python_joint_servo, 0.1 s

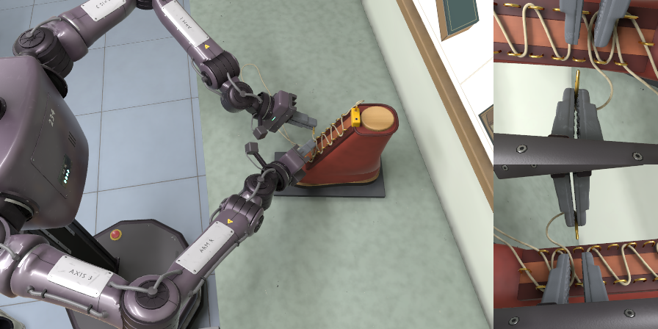R joints 83 24 -112 83 8 -10 23, 660 100 163, 61 73 -30, 48 -4 87, 12. L joints 92 50 -112 103 -16 -41 24, 673 170 163, 87 -9 -49, -49 4 -87, 3. Torso joints 712. Base. Camera 565 -500 1103, -5 51 -86, 100 -3 -8
right.servo_j([1.454, 0.421, -1.949, 1.449, 0.136, -0.176, 0.402])
right.gripper.move(0.012)
left.servo_j([1.606, 0.864, -1.958, 1.796, -0.284, -0.724, 0.427])
left.gripper.move(0.003)
torso.move(0.712)
base.move(0.000, 0.000, 0.000)

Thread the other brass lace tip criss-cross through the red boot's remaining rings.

right.servo_j([1.454, 0.419, -1.949, 1.446, 0.134, -0.174, 0.403])
left.servo_j([1.604, 0.861, -1.958, 1.788, -0.280, -0.720, 0.425])
left.gripper.move(0.000)
